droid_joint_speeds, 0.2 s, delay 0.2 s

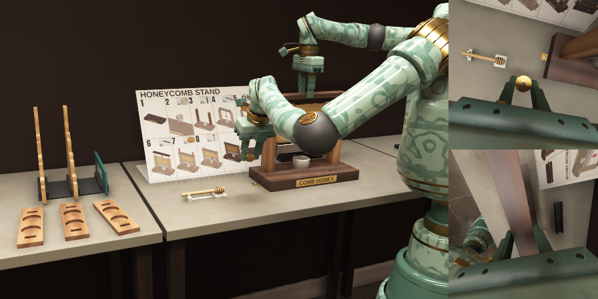R joints 95 14 -83 86 130 -119 53, 477 -26 286, 0 0 -100, 87 -50 0, 40. L joints 42 44 -42 104 84 -99 40, 506 246 133, 29 -17 -94, -51 -86 0, 31. Torso joints 381. Base. Camera -179 1292 509, 57 -77 -28, -80 -60 2

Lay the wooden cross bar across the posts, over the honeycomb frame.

[-0.05, 0.00, -0.01, 0.01, -0.06, 0.03, -0.02, 0.76, 0.00, 0.00, 0.00, 0.00, 0.00, 0.00, 0.00, 0.81, 0.000, 0.000, 0.000, 0.00]
